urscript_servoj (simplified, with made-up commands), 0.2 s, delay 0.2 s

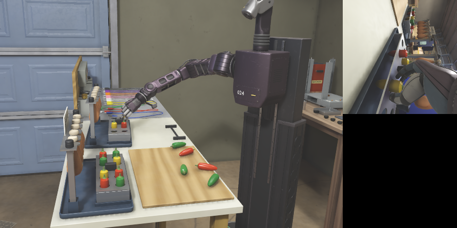R joints 110 116 -131 93 126 -16 -106, 338 -575 67, 44 -51 -74, 80 59 7, 34, tips 12 15 105, 20 62 106, 5 62 105, -8 35 51, -18 34 46. Torso joints 652. Base. Camera 1250 766 535, -65 -71 -27, -74 67 2
servoj([1.9188, 2.0218, -2.2929, 1.6247, 2.1931, -0.2847, -1.8509])
rq_move(147)
set_thumb([0.012, 0.015, 0.105])
set_index([0.020, 0.062, 0.106])
set_middle([0.005, 0.062, 0.105])
set_ring([-0.008, 0.035, 0.051])
set_little([-0.018, 0.034, 0.046])
set_torso([0.652])
set_base([0.000, 0.000, 0.0000])

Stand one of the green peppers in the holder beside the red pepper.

servoj([1.8123, 2.0278, -2.1895, 1.6772, 2.1634, -0.2779, -1.7856])
rq_move(143)
set_index([0.020, 0.064, 0.106])
set_middle([0.005, 0.064, 0.105])
set_ring([-0.008, 0.033, 0.054])
set_little([-0.017, 0.033, 0.050])
